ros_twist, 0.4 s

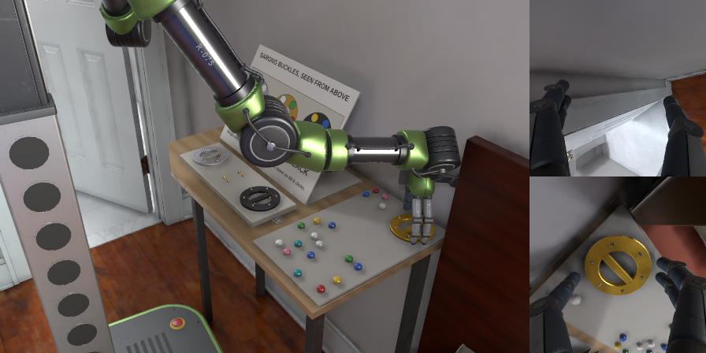R 614 -315 31, 0 0 -100, -48 -88 1, 107, tips 0 -62 146, 12 61 147, -12 61 147. L 452 761 259, 41 63 -66, -16 -66 -73, 126, tips 0 75 145, 12 -74 147, -12 -74 147. Base. Camera -102 -991 749, 38 75 -54, 89 -45 -1

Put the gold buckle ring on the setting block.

right_twist: {linear: {x: 0.000, y: 0.000, z: -0.019}, angular: {x: 0.00, y: 0.00, z: 0.00}}
right_gripper: {position: 0.097}
right_thumb: {thumb_x: 0.000, thumb_y: 0.013, thumb_z: 0.000}
right_index: {index_x: 0.000, index_y: -0.012, index_z: 0.000}
right_middle: {middle_x: 0.000, middle_y: -0.012, middle_z: 0.000}
left_twist: {linear: {x: 0.000, y: 0.000, z: 0.000}, angular: {x: 0.00, y: 0.00, z: 0.00}}
left_gripper: {position: 0.126}
left_thumb: {thumb_x: 0.000, thumb_y: 0.000, thumb_z: 0.000}
left_index: {index_x: 0.000, index_y: 0.000, index_z: 0.000}
left_middle: {middle_x: 0.000, middle_y: 0.000, middle_z: 0.000}
cmd_vel: {linear: {x: 0.000, y: 0.000}, angular: {z: 0.000}}
